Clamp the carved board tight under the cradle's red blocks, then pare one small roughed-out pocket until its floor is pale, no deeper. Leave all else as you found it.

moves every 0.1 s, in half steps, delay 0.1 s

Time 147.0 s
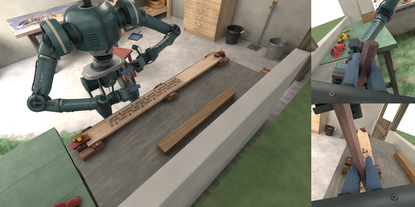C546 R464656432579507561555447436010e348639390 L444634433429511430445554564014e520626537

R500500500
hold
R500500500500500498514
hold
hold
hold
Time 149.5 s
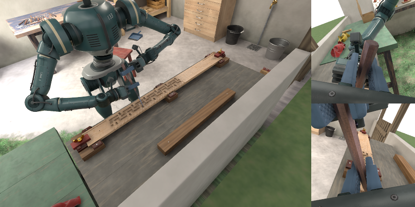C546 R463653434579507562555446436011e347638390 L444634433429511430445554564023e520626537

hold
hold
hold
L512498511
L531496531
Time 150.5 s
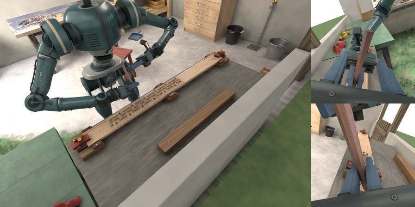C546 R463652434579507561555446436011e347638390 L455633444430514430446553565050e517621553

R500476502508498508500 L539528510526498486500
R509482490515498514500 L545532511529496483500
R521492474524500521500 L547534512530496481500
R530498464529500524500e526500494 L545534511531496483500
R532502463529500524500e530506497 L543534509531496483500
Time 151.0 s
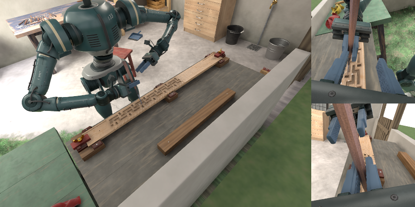C546 R464648433578507563559459431011e349633385 L465640447435537434450545574050e520610555

R532502463528500526500e529508499 L538534506532496481500
R533508461528500526500 L529532501532498481500
R533512459527500525500 L521532491531498483500
R533516459527500525500e533508500 L511534480531496483500
R533520459526502527500e532510502 L501532471529496483500
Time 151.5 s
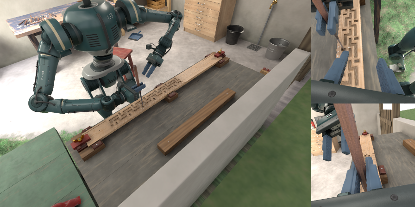C546 R474646422575507566566497425011e358633383 L474650447446566448454528584050e523609549

R531520458527502525500e534512505 L490530465530496481500
R531518458527500525500e536510505 L484530459532496481500
R531516460525500525500e537512507 L478530455532496481500
R533512461525502525500e540506506 L478528457529496483500
R533504461527502523500e541500502 L478526457529496483500
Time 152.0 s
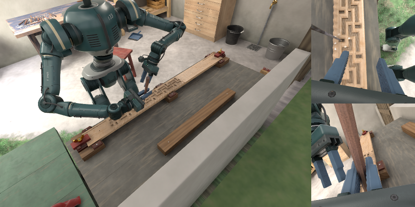C546 R482649411574507567562532428011e367636384 L470658437460585467454512588050e526617524

R529500466523500522500e540502504 L481524462527496484500
R523502475518500517500 L485520471522498487500
R514500485512500511500 L490512483513498491500
R506500493 L496504493
R500500498501500502500
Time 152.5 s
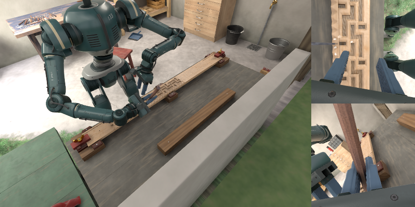C546 R488649405573506568556553436011e376636385 L466663429470594483452500588050e523618501

L500500500500500500500
R500500500
hold
R500500502500500498500
R495500505
R492502508
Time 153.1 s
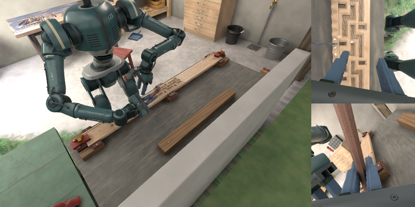C546 R488649405573506568555553436011e376636385 L466663429470594483452500588050e523618500

R490504508500502498500
R490506506
R495506503
R498508501
R500508502
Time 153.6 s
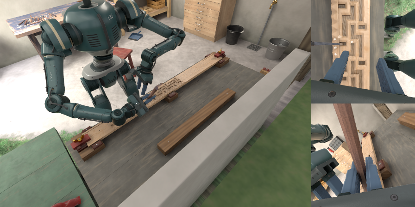C546 R486650406573505568556553436011e374637386 L466663429470594483452500588050e523618501

R498508501
hold
R500504500
hold
hold
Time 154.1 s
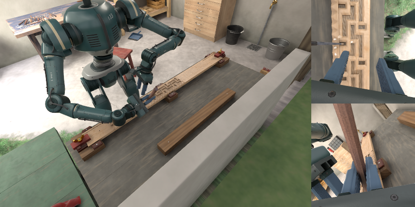C546 R486652406573505568556553436011e374638386 L466663429470594483452500588050e523618501

hold
L513492497498496510500
L528484495497492518500
L543476494497490528500
L549472494496488532500
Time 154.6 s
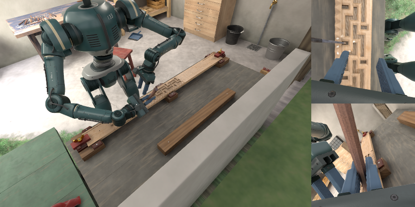C546 R486652407573505568556553436011e374638386 L469661428465592481449498586050e524618504

L555470494494486533500e511492552
L556470492493484535500
L556468490495484536500
L552466489495486536500
L548466483495486534500
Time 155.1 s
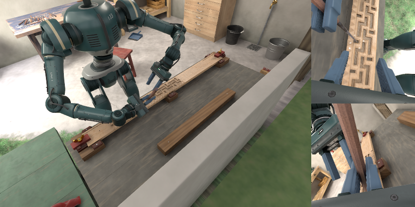C546 R486652407573505568556553436011e374638386 L483653427442576471441485580050e526618516

L541466475494484533500
L531468467494484533500
L523468460495486536500
L513466456495486536500
L509466451495486534500
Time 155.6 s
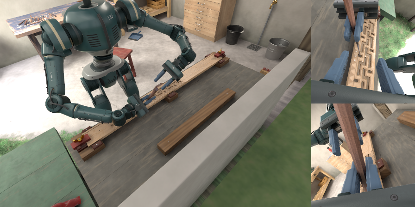C546 R486652407573505568556553436011e374638386 L493644420426553459438470573050e525621516

L506466446494486533500
L504466443494484533500
L506466446495484534500
L507466448495486534500
L505472456495488528500
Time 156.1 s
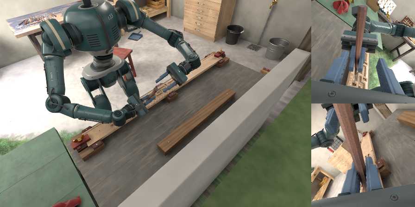C546 R486652407573505568556553436011e374638386 L495636407420529448441456567050e521626507

L502480468497490520500
L503490482
hold
L500500500
hold
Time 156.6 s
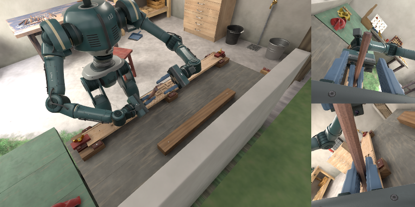C546 R486652407573505568556553436011e374638386 L497631399420512441444447564050e518628503

L496500499
L476504481
L451508465
L444508461
L451506465e488504474
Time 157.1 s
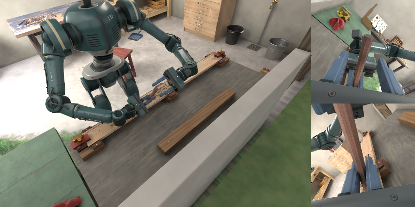C546 R486652407573505568556553436011e374638386 L490632394420512441444447564050e517629500

L464506472e491500479
L474504481
L486502490
L495500497
hold
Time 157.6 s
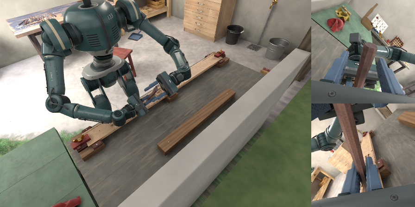C546 R486652407573505568556553436011e374638386 L482633388420512441444447564050e514630495

L500500500500500500460
L500500500500500500460
L500500500500500500460
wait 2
L500500500500500500460
L500500500500500500463
hold
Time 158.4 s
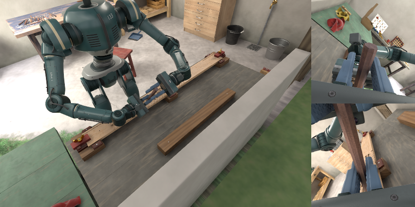C546 R486652407573505568556553436011e374638386 L482633388420512441444447564024e514630495

hold
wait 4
L500502500
R500502500 L500504500
R500504500
R500504500 L500504500
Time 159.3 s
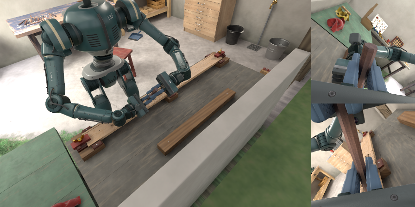C546 R486652407573505568556553436011e374638386 L482633388420512441445447564015e514630495

L500504500
R500504500 L500504500
L500504500
R500502500 L500504500
R500502500 L500504500
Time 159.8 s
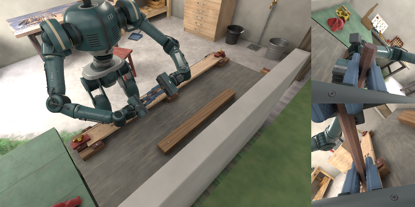C546 R486653407573505568556553436011e374638387 L482634388420512441444447564015e514631495

R500504500
L500504500
R500502500 L500504500
R500504500 L500504500
R500500500 L500500500
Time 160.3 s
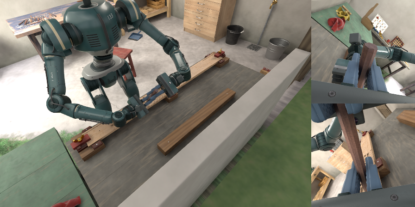C546 R486653407573505568556553436011e374639387 L482634388420512441444447564015e514631495

hold
hold
hold
hold
hold
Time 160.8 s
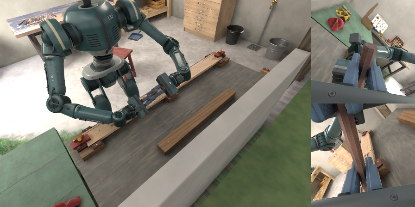C546 R486653407573505568556553436011e374639387 L482634388420512441444447564015e514631495

R500498500 L500498500
R500494502 L502494500
R503494503 L505494503
R507498506 L507498506
hold
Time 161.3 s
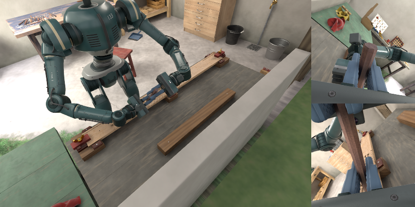C546 R486653407573505568555553436011e374638387 L483634389420512441444447564015e514631495

L501500502
hold
hold
hold
hold
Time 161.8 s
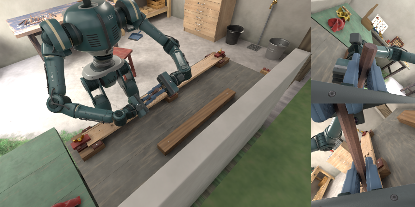C546 R486653407573506568555553436011e375638387 L483634389420512441444447564015e514631496

hold
hold
hold
R496500499 L495500497
R493500496 L491500494
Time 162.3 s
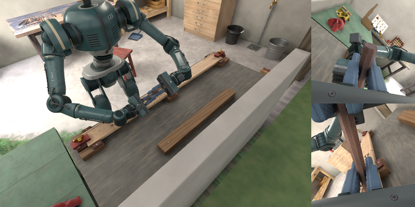C546 R486653407573506568555553436011e375638387 L483634389420512441444447564015e514631496

hold
hold
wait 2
L498500500
R498500501 L498500501
R497500503 L497500503
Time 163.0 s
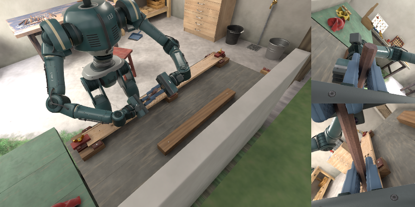C546 R485653407574505568555553436011e374638387 L482634388420513441444447564015e514631495

L497500503
R499502504
L498500501
R497500503 L497500503
R497500503 L495498503
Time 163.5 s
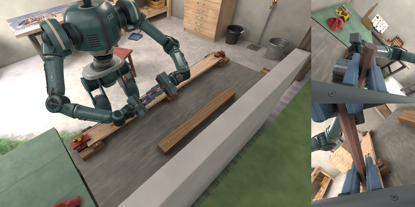C546 R485653407574505568555553436011e373639387 L482634389420513441444447564015e514631496

R497500503
L498500501
R497502503 L498500501
L497500503
R500500500500500500500 L500500500500500500500
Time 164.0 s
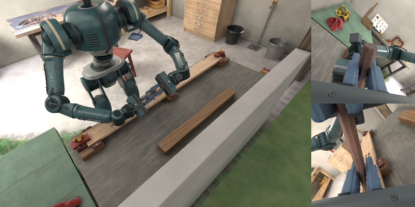C546 R484653408574505568555553436011e372639387 L481634390420513441444448564015e514631496

hold
hold
hold
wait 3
R501500496 L501500494500500502500
R502502490 L502500490
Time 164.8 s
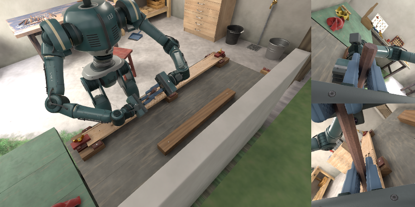C546 R484653408574505568555553436011e372639387 L481634390420512441444447564015e514631496

L502500490
R501502496500498500500
hold
hold
L498500500500500500500
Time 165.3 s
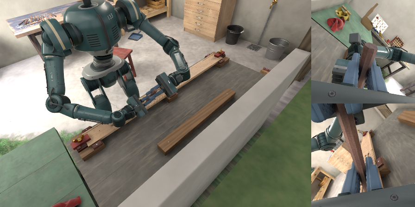C546 R485653406573505568556553436011e373639387 L482634388420512441444447564015e514631495

hold
hold
R500500498 L500500498
R501502496
R501504496 L501504496
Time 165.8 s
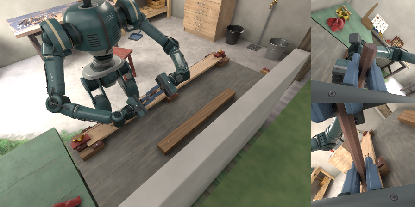C546 R485653406573505568556553436011e373639387 L481634388420512441444447564014e514631494

R501508496 L500508498
R503514497 L502512499
R503520497 L500518498
R500520498 L498518500
R498518500
